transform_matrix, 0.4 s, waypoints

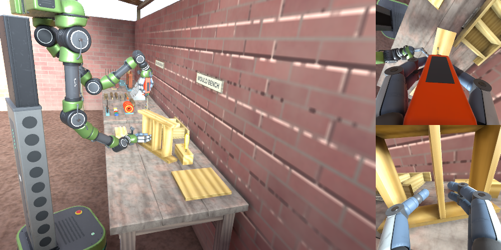R 548 -157 133, 99 -13 0, -13 -99 0, 36, tips 0 -27 145, 12 26 146, -12 26 147. L 605 -38 427, 0 0 -100, 99 14 0, 35, tips 0 26 144, 12 -27 146, -12 -26 146. Base. Camera -316 -1448 745, 66 69 -31, 74 -67 8
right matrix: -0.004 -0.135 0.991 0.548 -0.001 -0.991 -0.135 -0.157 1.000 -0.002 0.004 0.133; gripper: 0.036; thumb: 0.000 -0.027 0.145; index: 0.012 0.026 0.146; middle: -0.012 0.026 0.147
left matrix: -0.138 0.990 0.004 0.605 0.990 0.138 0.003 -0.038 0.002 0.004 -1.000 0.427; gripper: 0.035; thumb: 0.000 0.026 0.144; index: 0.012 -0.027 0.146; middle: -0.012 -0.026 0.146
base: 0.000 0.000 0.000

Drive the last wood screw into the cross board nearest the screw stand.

right matrix: -0.004 -0.135 0.991 0.548 -0.001 -0.991 -0.135 -0.157 1.000 -0.001 0.004 0.133; gripper: 0.037; thumb: 0.000 -0.028 0.145
left matrix: -0.138 0.990 0.004 0.605 0.990 0.138 0.003 -0.038 0.002 0.004 -1.000 0.425; gripper: 0.020; thumb: 0.000 -0.006 0.130; index: 0.012 0.000 0.137; middle: -0.012 0.000 0.137
